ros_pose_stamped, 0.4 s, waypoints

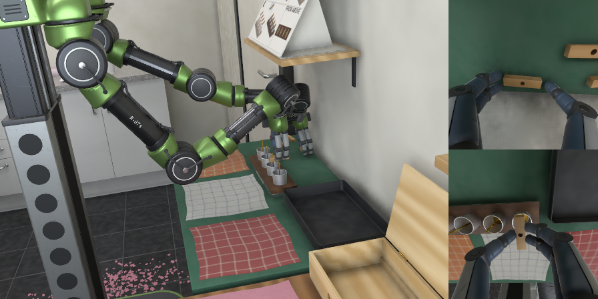R 595 -96 125, 1 2 -100, 5 -100 -2, 12, tips 0 -20 145, 12 10 146, -12 9 146. L 765 185 18, 12 -1 -99, 5 100 0, 71, tips 0 45 146, 12 -43 147, -12 -44 147. Base. Camera 260 -1405 695, 12 92 -37, 98 -16 -10
right_pose: {position: {x: 0.5950, y: -0.0961, z: 0.1248}, orientation: {x: -1.000, y: -0.027, z: -0.008, w: 0.010}}
right_gripper: {position: 0.0123}
right_thumb: {thumb_x: 0.0000, thumb_y: -0.0197, thumb_z: 0.1452}
right_index: {index_x: 0.0115, index_y: 0.0101, index_z: 0.1462}
right_middle: {middle_x: -0.0115, middle_y: 0.0094, middle_z: 0.1464}
left_pose: {position: {x: 0.7654, y: 0.1848, z: 0.0181}, orientation: {x: 0.024, y: 0.998, z: -0.004, w: 0.062}}
left_gripper: {position: 0.0712}
left_thumb: {thumb_x: 0.0000, thumb_y: 0.0448, thumb_z: 0.1459}
left_index: {index_x: 0.0115, index_y: -0.0433, index_z: 0.1465}
left_middle: {middle_x: -0.0115, middle_y: -0.0435, middle_z: 0.1468}
base: {forward: 0.0000, left: 0.0000, turn_left: 0.000}

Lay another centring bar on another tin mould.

right_pose: {position: {x: 0.5943, y: -0.0961, z: 0.1187}, orientation: {x: -1.000, y: -0.027, z: -0.008, w: 0.010}}
right_gripper: {position: 0.0000}
right_thumb: {thumb_x: 0.0000, thumb_y: -0.0156, thumb_z: 0.1440}
right_index: {index_x: 0.0115, index_y: 0.0069, index_z: 0.1449}
right_middle: {middle_x: -0.0115, middle_y: 0.0055, middle_z: 0.1448}
left_pose: {position: {x: 0.7635, y: 0.1847, z: 0.0138}, orientation: {x: 0.024, y: 0.998, z: 0.001, w: 0.062}}
left_gripper: {position: 0.0731}
left_thumb: {thumb_x: 0.0000, thumb_y: 0.0451, thumb_z: 0.1459}
left_index: {index_x: 0.0115, index_y: -0.0463, index_z: 0.1475}
left_middle: {middle_x: -0.0115, middle_y: -0.0435, middle_z: 0.1466}
base: {forward: -0.0006, left: 0.0003, turn_left: 0.000}
